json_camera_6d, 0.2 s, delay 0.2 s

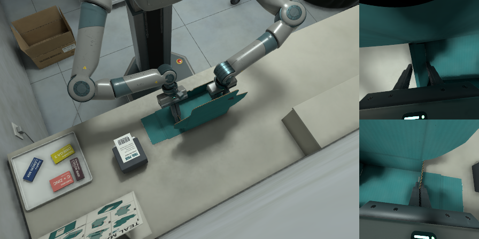R -7 3 1302, 19 74 65, -90 40 -20, 2. L 194 -106 1346, 5 33 94, -90 43 -10, 47. Base. Camera 2084, 5 -36 -93
{"right": {"position": [-0.007, 0.003, 1.302], "rotation": [0.405, 0.543, -0.736, -0.895, 0.398, -0.199], "gripper": 0.002}, "left": {"position": [0.194, -0.106, 1.346], "rotation": [0.439, 0.842, -0.312, -0.897, 0.429, -0.103], "gripper": 0.047}, "base": [0.000, 0.000, 0.000]}

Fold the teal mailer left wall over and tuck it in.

{"right": {"position": [-0.007, 0.006, 1.311], "rotation": [0.408, 0.546, -0.732, -0.895, 0.398, -0.202], "gripper": 0.001}, "left": {"position": [0.197, -0.107, 1.349], "rotation": [0.439, 0.843, -0.311, -0.897, 0.432, -0.094], "gripper": 0.010}, "base": [0.000, 0.000, 0.001]}
